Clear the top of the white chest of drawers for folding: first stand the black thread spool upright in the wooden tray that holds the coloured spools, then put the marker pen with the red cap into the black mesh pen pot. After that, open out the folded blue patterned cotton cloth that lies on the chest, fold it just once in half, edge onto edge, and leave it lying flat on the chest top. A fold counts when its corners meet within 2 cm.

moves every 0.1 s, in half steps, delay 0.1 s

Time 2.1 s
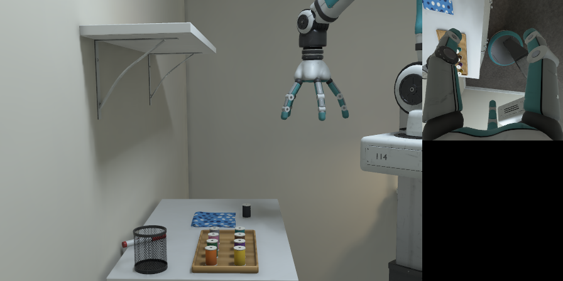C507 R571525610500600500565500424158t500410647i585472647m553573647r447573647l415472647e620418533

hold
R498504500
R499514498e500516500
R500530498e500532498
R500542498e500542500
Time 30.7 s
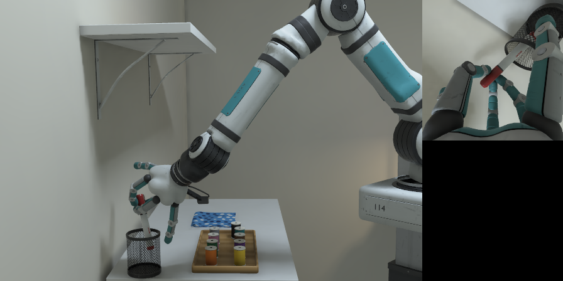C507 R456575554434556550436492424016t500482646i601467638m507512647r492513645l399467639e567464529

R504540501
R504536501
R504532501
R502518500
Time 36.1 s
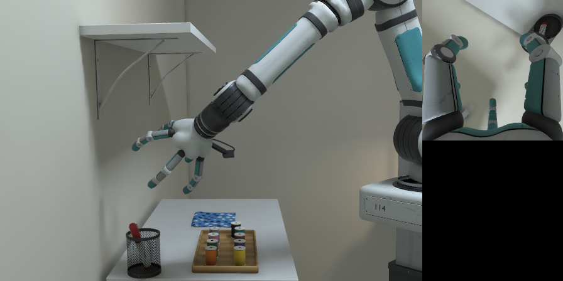C507 R472548555440558555431499427142t500423647i577475647m548565647r453565647l422475647e592451530

R494520603507518477500t500504500i489503500m493491500r506491500l511503500
R500522605505518477500t500504500i489503500m493491500r507491500l511503500
R507526604502518476500t500505500i489504500m493491500r507491500l511504500
R511528603500516475500t500506500i489504500m493491500r507491500l511504500
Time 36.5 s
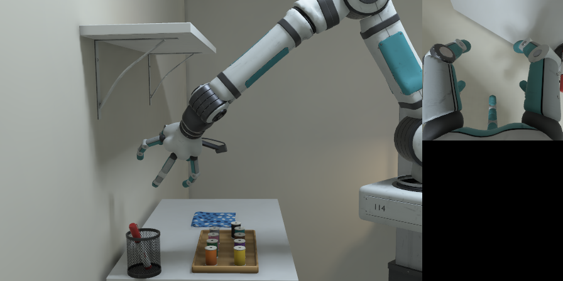C507 R471554577459564565424514437121t500429647i565479647m540555647r461554647l435479647e582455534

R513530602498514475500t500507500i489504500m493491500r507490500l511504500
R520532601494514474500t500508500i489504500m493491500r507490500l511504500
R524534600492514473500t500508500i489504500m493491500r507490500l511504500
R527536597489512475500t500509500i489504500m493490500r507490500l511504500
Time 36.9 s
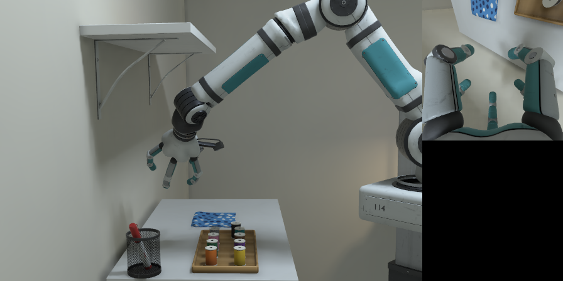C507 R474561599480573566421528445098t500438647i552483647m532544647r469544647l448483647e573460541

R531540596485510476500t500508500i489504500m493490500r507490500l512504500
R535542595483508477500t500509500i488504500m493490500r507490500l512504500
R538544591480506479500t500510500i488504500m493490500r507490500l512504500
R541544590478504480500t500511500i488503500m493490500r506491500l511503500
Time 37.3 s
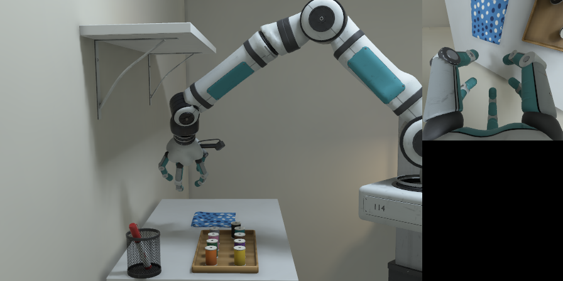C507 R481571620498582557423536447073t500448647i539488647m524533647r477532647l461488647e566467552

R543546588475502482500t500511500i494501500m497495500r503495500l506502500
R546548587473502485500t500511500i495501500m497496500r502497500l505501500
R548548583472500489500t500512500
R548548583471496493500t500502499i495502499m497496499r503497499l504501499
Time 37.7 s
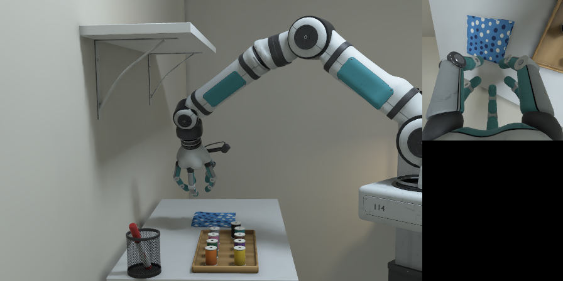C507 R490581638510591541427534441053t500461647i531490647m519526647r481526647l469490647e562476565

R551550582468494497500t500503499i494502498m496495498r504495498l506502498
R553550582467492501500t500503500i500500499m500500499r501500500l500500499
R555548583468492507500t500505499i498501499m499498499r501498499l502501499
R556544579471490512500t500504499i498501499m499498499r501498499l502501499
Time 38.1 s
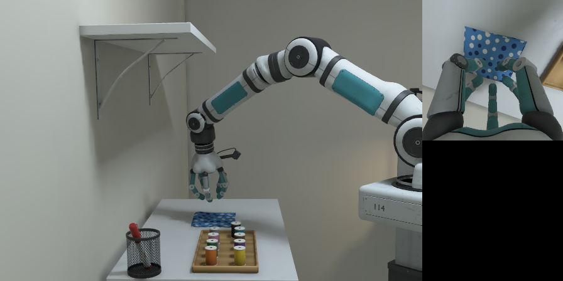C507 R499591653511597521430523432044t500466646i526491646m516523646r484523646l473491646e563487581

R553540572474488514500t500501500i502499501m501502501r498502501l498499501
R541534553480490514500t500500501i503499501
R524530530489494510500r498503501l497499501
R509520512495496505500
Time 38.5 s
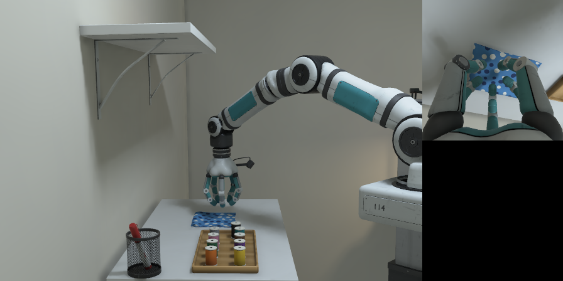C507 R509601668501600502434502425044t500469646i528491646m517524646r483524646l472491646e568498595

hold
hold
hold
hold
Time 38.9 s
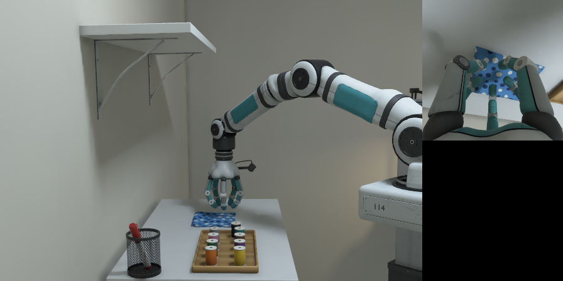C507 R510603670499600499435499424046t500469647i529490646m518525647r482525646l471490646e569500597

hold
R499498494
hold
hold
hold
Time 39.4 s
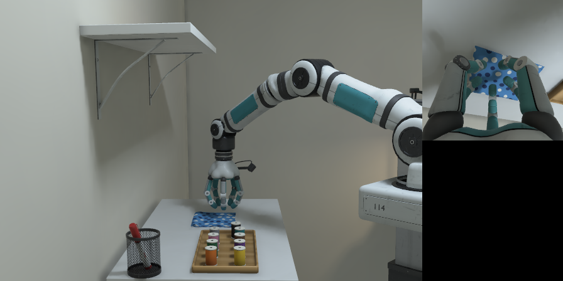C507 R510603670499600499435499424046t500469647i529490646m518525647r482525646l471490646e569500597

R500512498
R500524498
R501530496
R500526498
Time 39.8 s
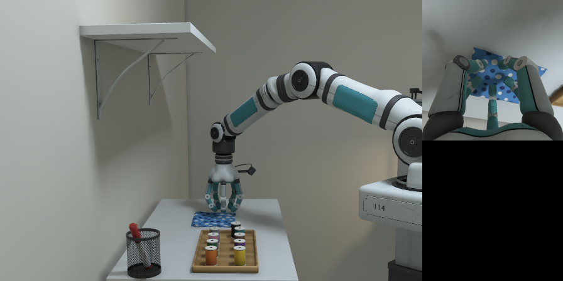C507 R510607670499600499435499424046t500469647i529490646m518525647r482525646l471490646e568502597

R500522498
R502518499
hold
R501506496
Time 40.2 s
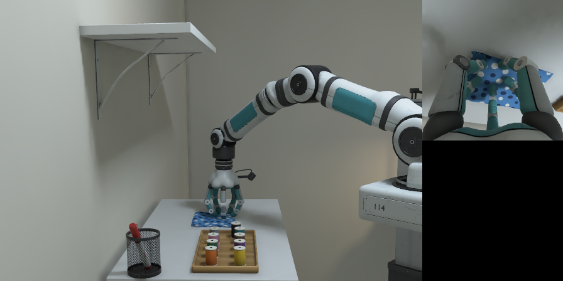C507 R509611670499600500435499424046t500469647i529491646m518525647r482525646l471491646e568504598

hold
Rm501500500
hold
R501504496l499500501
Rt500502500i499500500m500499500r501499500l500500501
R502502499t500505500i496501500m498496500r502496500l504501500
Rl505501500
Rt500505500i496501500m497496500r503496500l505502500
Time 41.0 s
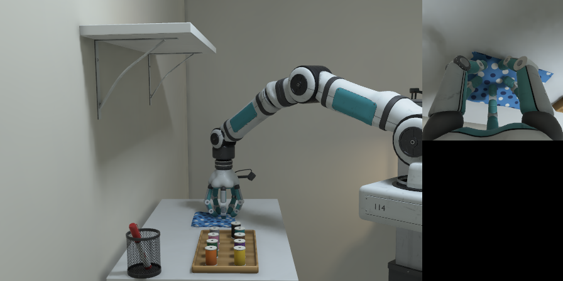C507 R509611670499600500435499424045t500470647i529491646m518525646r482525646l471491647e568504598

Rt500505500i496501500m497496500r503496500l504502500
Rt500505500i496501500m497496500r503496500l505502500
Rt500505500i496501500m497496500r503496500l505501500
Rt500505500i496501500m497496500r503496500l505501500
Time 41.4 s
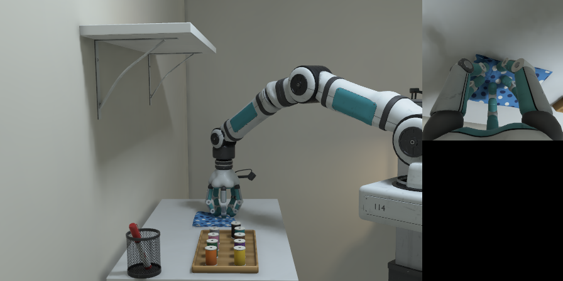C507 R510611670499600500435499424033t500477647i524492646m515520647r485520647l477493647e568504598

Rt500505500i496502500m497496500r503496500l505501500
Rt500505500i496502500m497496500r503496500l506502500
Rt500505500i495502500m497496500r503495500l506502500
Rt500505500i495501500m496496500r504495500l506502499
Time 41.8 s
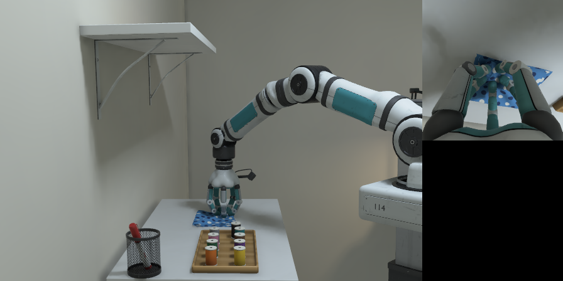C507 R510611670499600500435499424024t500481647i520493647m512517647r488517647l480494647e568504598

Rt500506500i495501500m496495500r504495500l507502499
Rt500506499i495502500m496495499r504495499l502500499
Rt500506499i495502500m496495499r504494499
Rt500506499i494502499m496495499r504494499
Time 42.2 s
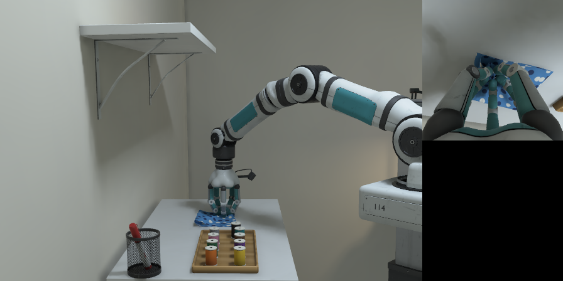C507 R509611670499600500435499424012t500488647i515495647m508512647r492512648l485495648e568504598

Rt500506499i498500499m497496500r501498499
Rt500507499m497495500
Rm496494502
Rt500501499m495494501
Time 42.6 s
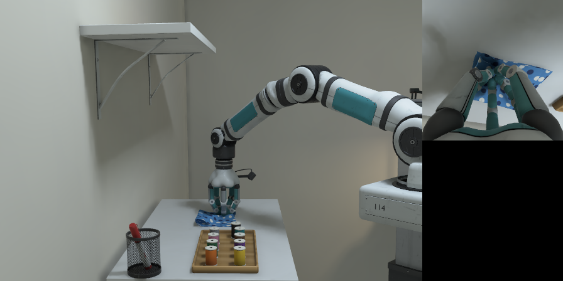C507 R509611670499600500435499424005t500492648i515497648m506508647r491510648l485495647e568504598

Rt500505497i494500497m496495497r504495497l504501498
Rt500509495i490503495m495493492r507491495l508503496
Rt500511495i488503494m494492490r509490494l510504495
hold
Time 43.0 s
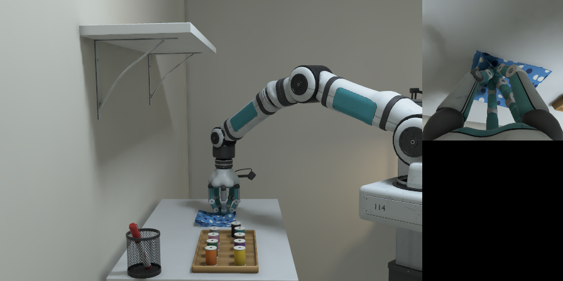C507 R509610670499600500435499424003t500492648i514496647m504505650r491510647l486495646e568504598

R503506497i492502496m494491493
hold
R502506499i491502496r507491494
hold
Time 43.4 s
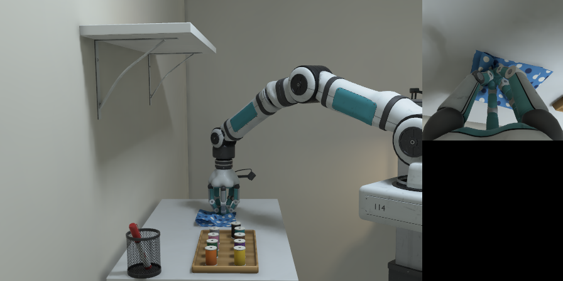C507 R509611670499600500435499424000t500494647i511497646m503506647r493509647l489496645e568504598

hold
Ri491502495
R504506499
hold
hold
R502506499
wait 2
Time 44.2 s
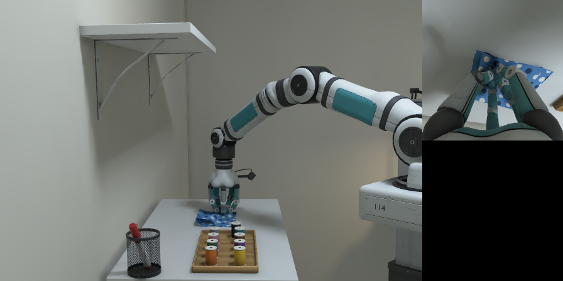C507 R509611670499600500435499424000t500494647i511497646m503506647r493509647l489496645e568505599

R502506499
hold
hold
R502506499
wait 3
R500490498
R496474499
R488458499
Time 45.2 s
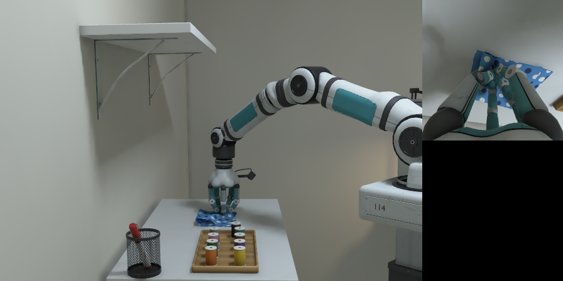C507 R509610671499600499435499424000t500494647i511497646m503505647r493509647l489496645e568505599

R482450498
R484456498t500508495
R488468499m494491494
R494484499
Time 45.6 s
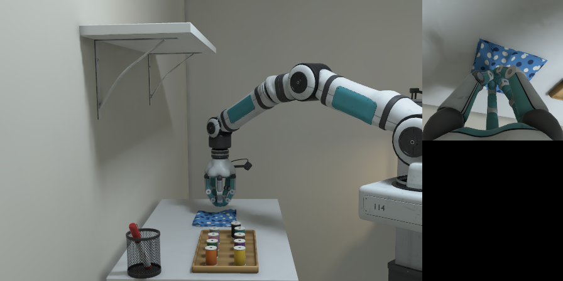C507 R506601671499600500435499424000t500494647i511497646m503506647r492508647l489497645e567503597

hold
R500498498
hold
Rt500508496i495501497l504501498
Rt500495502i505498502m502502500r500502500l492497503
Rt500467508i543486509m518523507r484523507l459487509
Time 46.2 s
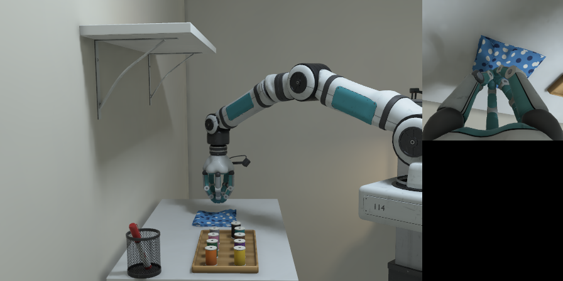C507 R505599671499600499435499424000t500494647i512497646m504506647r492508647l489496645e567503597

Rt500435505i574476501m539552506r468545506l420475499
Rt500431500i587472486m545562500r459557500l414472487
Rt500449493
Rt500476494i533489483l470490483
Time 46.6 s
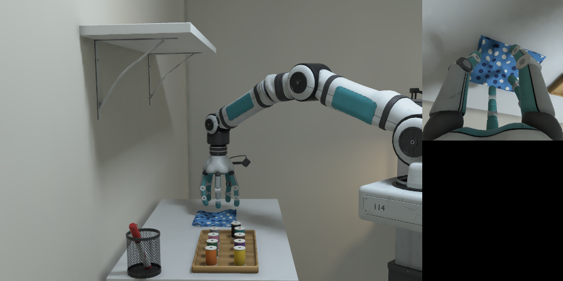C507 R505599671499600499435499424074t500451656i559481655m526534655r474535655l439481655e567503597

Rt500486495i512495491m508512494r491513494l489496491
Rl494498495
Rt500498498i508497492m501502498r498504498l490497492
R502498499500504500500t500511499m498498499r502499499
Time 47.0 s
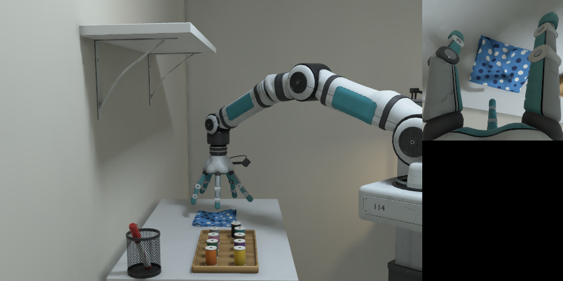C507 R505599671499600499435499424158t500413648i605466637m552571648r449569648l397466637e567503597

R502500499500510500500t500514500m496494500r504495500
R502502499500514500500t500512500m494492500r506492500
R502502499500518500500t500507500m494492500r506491500
R504502499500522500500t500505500m494491500r506491500
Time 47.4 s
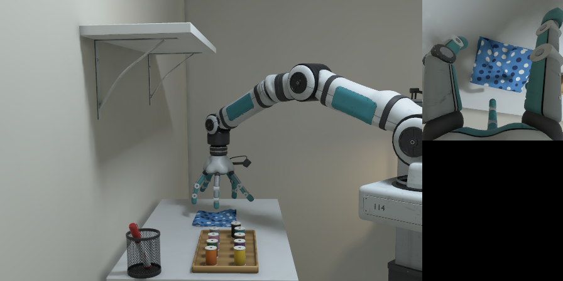C507 R505600671499600499431499428144t500424647i608465634m548566647r452567647l389464631e567503597

R504502501500524500500m494491500r506491500
R504502501500524500500t500504500m493491500r507491500
R502502499500524500500t500505500m493491500r507491500
R502502499500524500500t500506500m493491500r507491500
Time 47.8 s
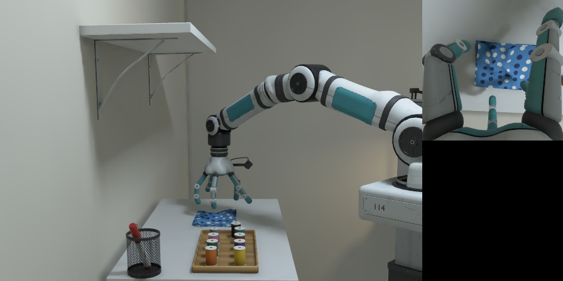C507 R506601672499600499419499441124t500429647i608465633m541556647r459556647l389464631e567503598

R504502499500524500500t500507500m493491500r507491500
R504504501500524500500t500507500m493491500r507491500
R504504501500524500500t500508500m493491500r507491500
R502502499500522500500t500508500m493490500r507490500
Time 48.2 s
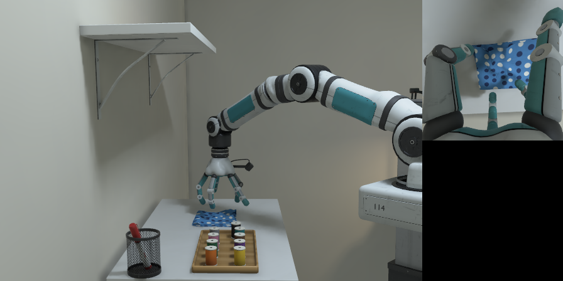C507 R506602672499600499410499456101t500437647i608465633m533546647r467546647l389464631e568504598

R502502499502522500500t500508500m493490500r507490500
R504502499502524500500t500508500m493490500r507490500
R504502499500524500500t500510500m497495500r503495500
R504502501500524500500t500511500m497495500r503495500
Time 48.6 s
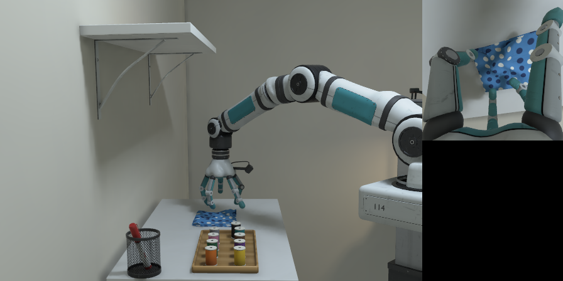C507 R507603672499600500405499470080t500445647i608465633m526536647r474536647l389464631e568504598

R502504500500524500500t500511500m498497500r502497500
R502502500500524500500t500508500
R502502499500524500500t500504499i504499496m497496499r503496499l499499499
R504502499500522500500i505499496m499499500r501499500l498499498
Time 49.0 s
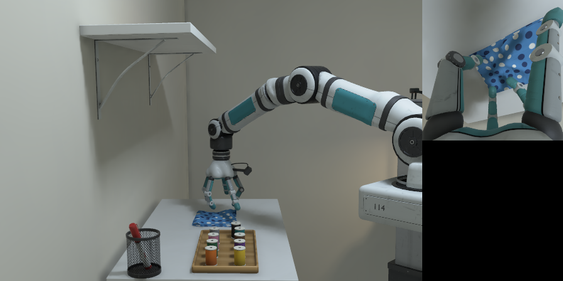C507 R508604673499600500400499490061t500459647i608465633m522530647r478530647l389464631e568505599

R504502499500520500500t500504500
R502502499500516500500t500504499i504499496m499498499r501498499l499500499
R500502498500512500500t500500501i503499497m500501500r500501500
Rt500501500
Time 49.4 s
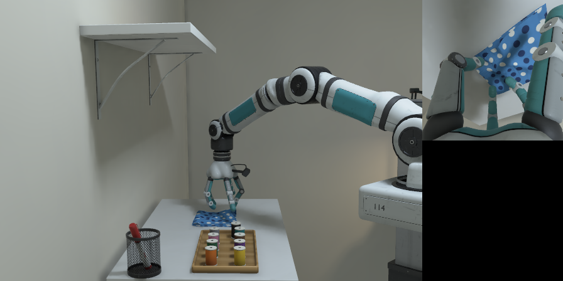C507 R508604673499600500400499505056t500463647i611464631m521529647r479529647l387463629e568505599

Ri504498496m501501500r499501500
hold
hold
R502508499i501500499
